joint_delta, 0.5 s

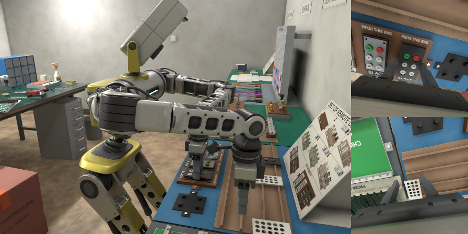R joints 110 52 -116 92 -78 80 -150, 480 -295 885, 0 0 -100, -10 99 0, 56. L joints 84 -1 -92 99 84 -89 -76, 313 -91 835, 0 0 -100, 7 -100 0, 56. Torso joints 329. Base. Camera 518 -908 1300, -32 90 -30, 94 33 -1

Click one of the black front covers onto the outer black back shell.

L506500507502507494501506 B500500500
